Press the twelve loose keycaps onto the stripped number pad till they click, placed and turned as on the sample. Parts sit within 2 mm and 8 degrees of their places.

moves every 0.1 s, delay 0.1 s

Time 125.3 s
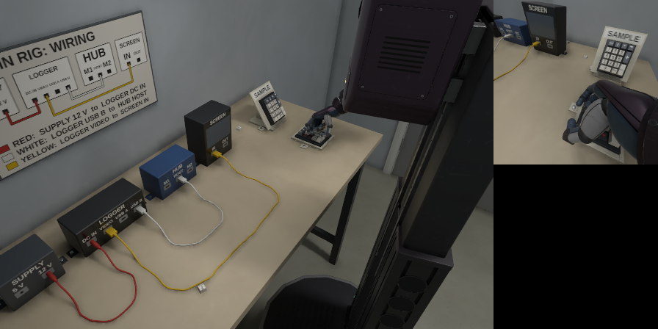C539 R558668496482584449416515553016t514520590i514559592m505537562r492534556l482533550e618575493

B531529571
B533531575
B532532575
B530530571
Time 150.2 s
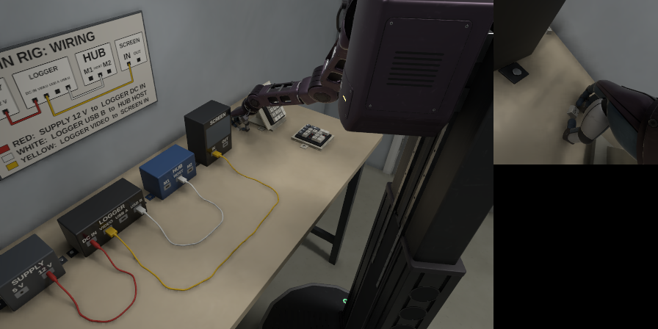C539 R498682530508599511422500562016t514520590i514559592m505537562r492534556l482533550e560608475

hold
Rt500504500i500495500
hold
Ri501494500
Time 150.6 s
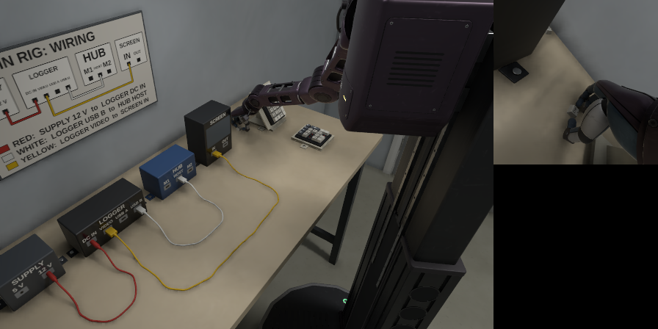C539 R498682530508599511422500562011t514522590i514556592m505537562r492534556l482533550e561608475

Rt501502500i501494500
Rt501502500i501494500
Rt500498500i501494500
Rt499497500i500494500
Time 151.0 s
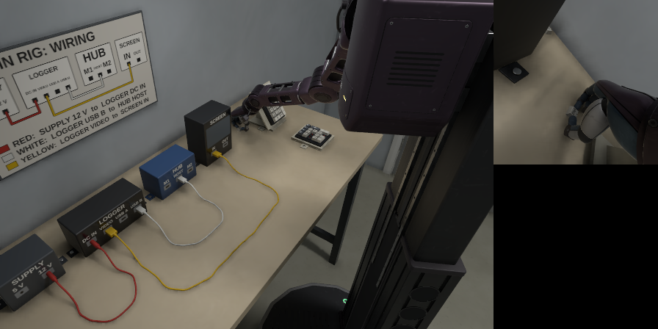C539 R498682530508599511422500562006t515524591i515549592m505537562r492534556l482533550e561608475

Rt500500499i500499499r500500499
Rm500500499
Rt500504500i500500499r500500498l501500499
hold
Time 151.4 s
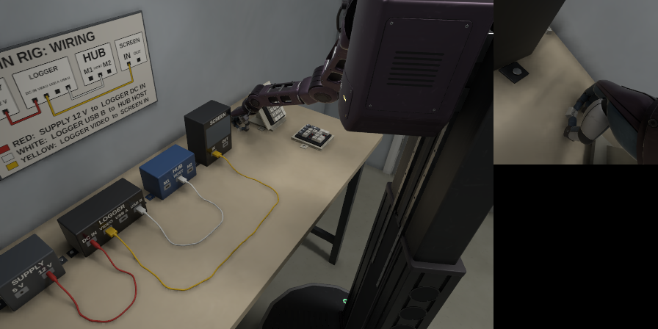C539 R498682530508599511422500562007t515523590i515548592m505537562r492534555l482533550e561608475

Rt500502500m500500499
hold
R500497499
R500486499
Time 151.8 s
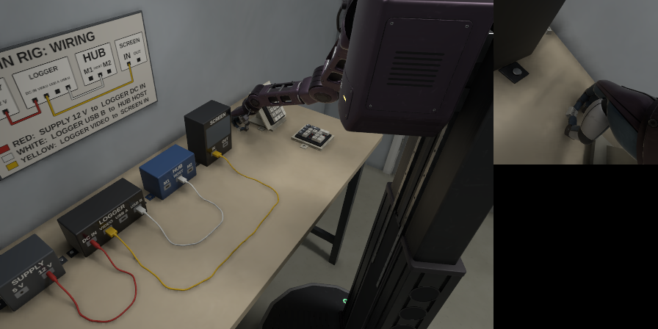C539 R498681530508599511422500562006t515525591i515549592m506537561r492533554l482533549e561608475

R500473498
R505464492
R512463485
R522473472
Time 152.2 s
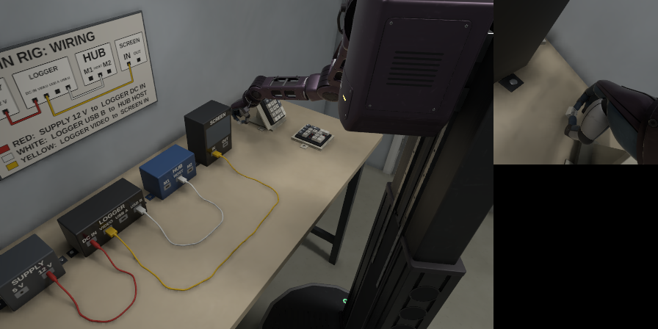C539 R500670528508599511422500562006t515525591i515549592m506537561r492533554l482533549e570608476

R531486461499501499500
R540495456499505499500
R545497460500510500500
R546498472500517500500
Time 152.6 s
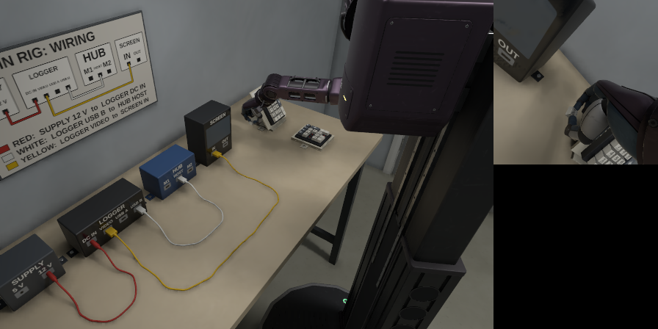C539 R511666515509599510424500565006t515525591i515549592m506537561r492533554l482533549e584609471

R545498483500523500500
R542499492500526499500
R539499497500527499500
R537498500500527499500
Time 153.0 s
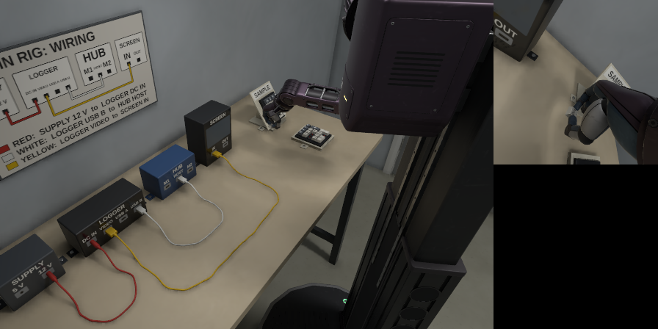C539 R530664509511599507450500587006t515525591i515549592m506537561r492533554l482533549e596613453

R536499501500527499500e504505478
R537499501500528499500e507501487
R536499501500528500500e507499491
R536498501500528500500e504501489
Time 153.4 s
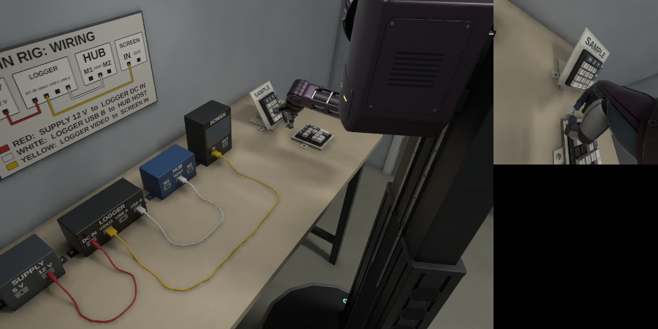C539 R544664510513599502484500599006t515525591i515549592m506537561r492533554l482533549e598614447

R535498500500527499500
R535497500500526499500
R535497502501526499500e482511475
R535497502501527499500e460519464
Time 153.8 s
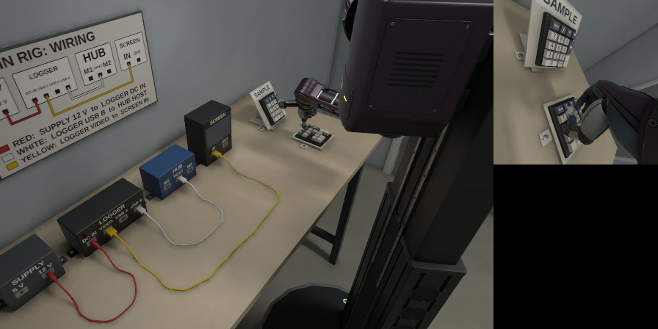C539 R558663511513599497520500598006t515525591i515549592m506537561r492533554l482533549e597616440

R535498500500527499500e445521463
R535499499500527499500e443516473
R533501499500525499500e451509486
R525506499500519499500e472504497
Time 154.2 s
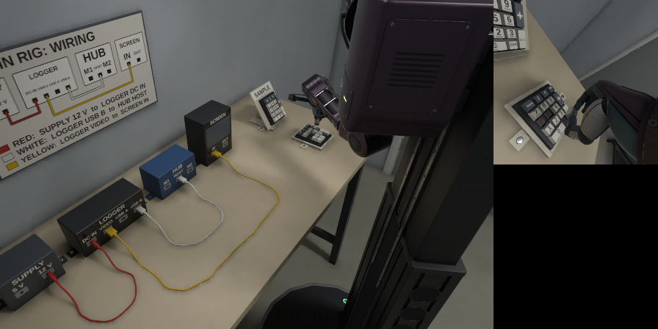C539 R570662511511599494549500587006t515525591i515549592m506537561r492533554l482533549e581622430

R516511499500513499500e492501503
R508515499e507499505
R503518499e513498506
R500519499e515498506
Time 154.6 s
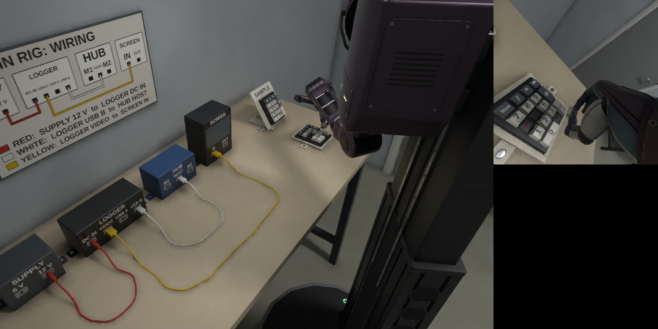C539 R577667511511599491562500578005t515525591i515549592m506537561r492533554l482533549e577622430

R499518500e514498507
R499512499e509498505
R499505499500500500500
hold
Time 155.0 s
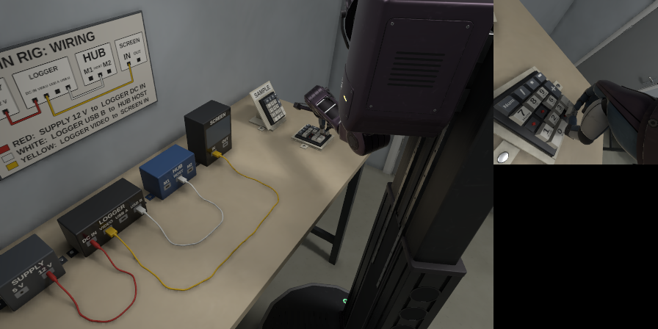C539 R577673511511599491562500579005t515525591i515549592m506537561r492533554l482533549e581622432

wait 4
R499500500
hold
hold
hold
R499503498e503500502
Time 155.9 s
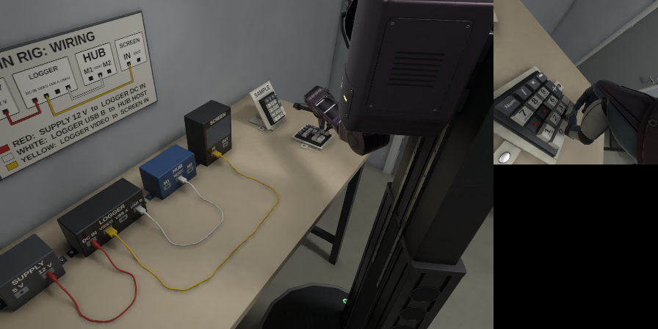C539 R576673511511599491562500579006t515525591i515549592m506537561r492533554l482533549e581622432

R500506498500501500500e505499503
R500507498
R501505499
hold
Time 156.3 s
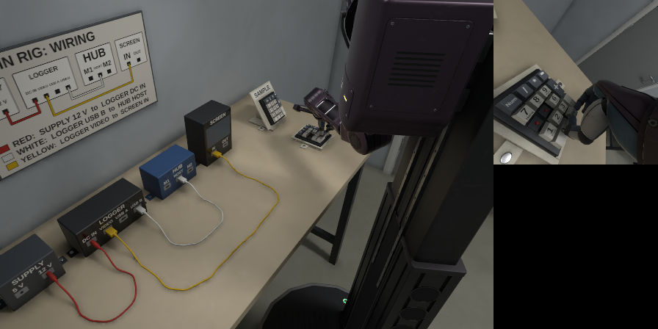C539 R576674511511599492563500578006t515524591i515549592m506537561r492533554l482533549e582621432

Ri500499500
Rt500501500
Rt500499500i500501500
Rt500496500i500503500
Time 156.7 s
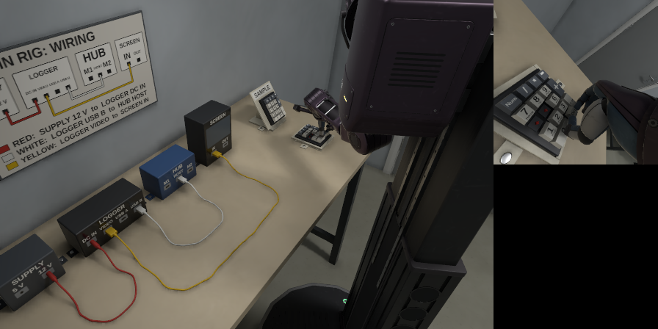C539 R576674511511599492563500578006t515524591i515549591m506537561r492533554l482533549e582621433

Rt499494500i499506500
Rt499491501i498512501m500500501r500500501l500500501
Rt499491501i498513501
Ri498512501
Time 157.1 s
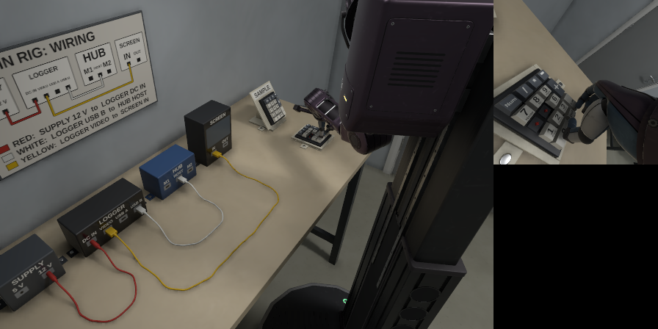C539 R577675511510599492563500578014t514519590i515555590m506537561r492533554l482533549e582621433

R499501498t499495501i498509502m500500501
R499496498499500501500i499506502
R498490497499500502500
R498490496499500505500t500502500i499501501e507499497
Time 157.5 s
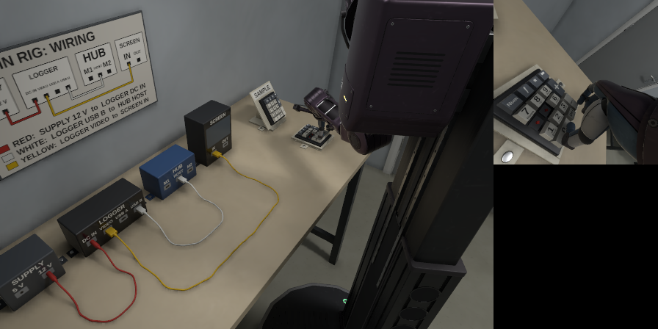C539 R576674510510599491563501578024t513514591i513565592m505537562r492533555l482533549e582621432

R496494494500501507500t501505500i501495500r500500501e510498497
R496498494499501509500t501506500i501494500e512497498
R495499494499501509500e511497498
R495499495499500509500e511497498
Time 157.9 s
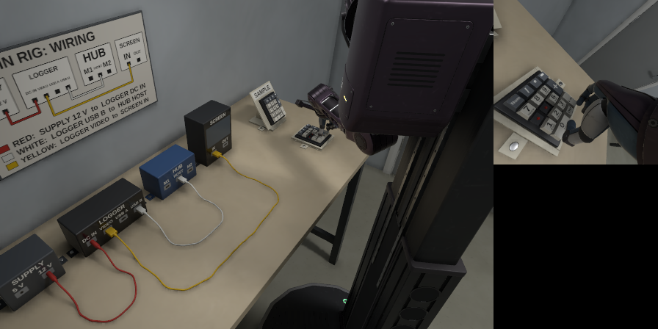C539 R575672509500599490563508577018t514518591i514561592m505537562r492533556l482533550e585621431

R495500495499500508500e510497498
Re507498499
R498499498
hold
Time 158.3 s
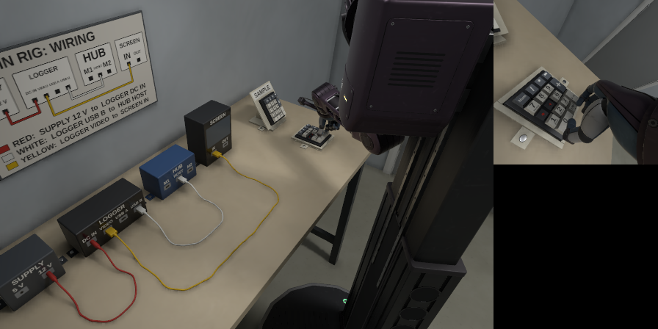C539 R573672507491599489562514577016t514520591i514559592m505537562r492533556l482533550e589620431

hold
hold
R498503497e503499500
R497507495e505498500
R497509495e506498501
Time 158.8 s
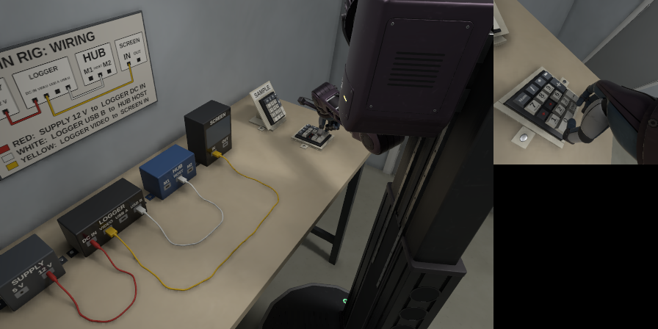C539 R573672507491599489562514577016t514520591i514559592m505537562r492533556l482533550e589620431

R498509496e505498502
R498510497e503499501
R498512496
R497511496
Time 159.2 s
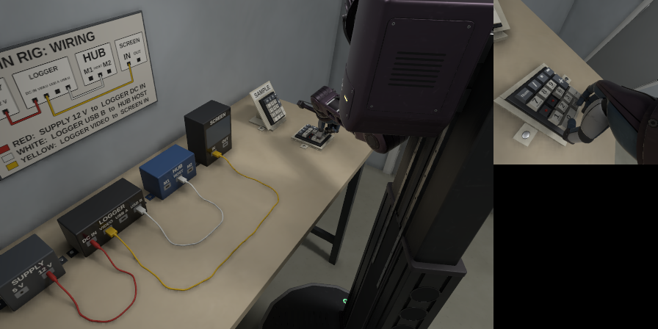C539 R573674506492599490562513577015t514520591i514559589m505537562r492533556l482533550e591619431

hold
R497509496498500501500i499501505
hold
Ri499502506
R497504495e503499501
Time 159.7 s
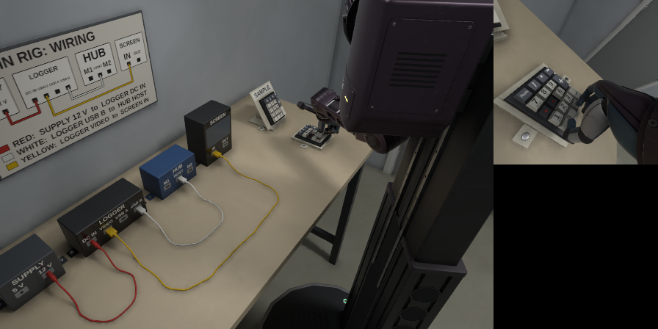C539 R573675506492599492562512577015t514520591i514558589m505537562r492533556l482533550e591619431

R497495495i499503506e507498502
R497487496e501500498
R497478499499500501500e473508487
R498471500i500499499e434515478
